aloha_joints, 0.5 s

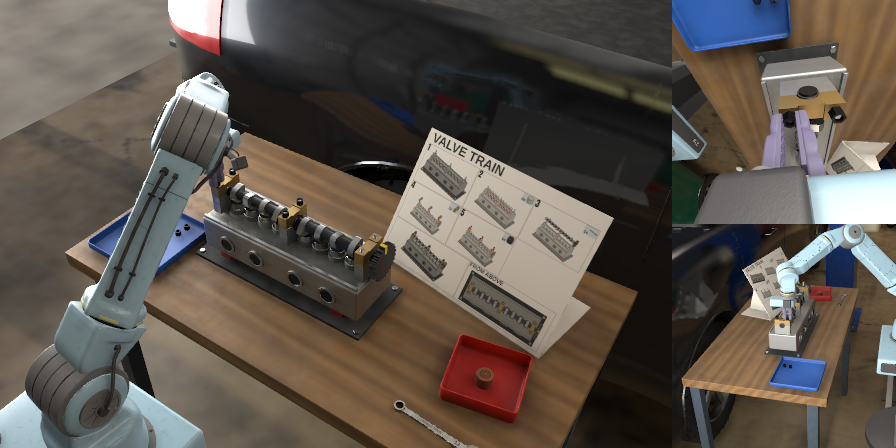R joints 7 41 47 89 -53 76 -70, 571 202 190, 0 0 -100, 100 10 0, 12. Torso joints 492. Base. Camera -224 -666 1030, 63 44 -64, 57 -82 0
[0.124, 0.712, 0.817, 1.553, -0.933, 1.323, -1.218, 0.17, 0.492, 0.000, 0.000, 0.000]

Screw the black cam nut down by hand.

[-0.007, 0.659, 0.603, 1.539, -0.769, 1.263, -0.238, 0.00, 0.494, 0.000, 0.000, 0.000]
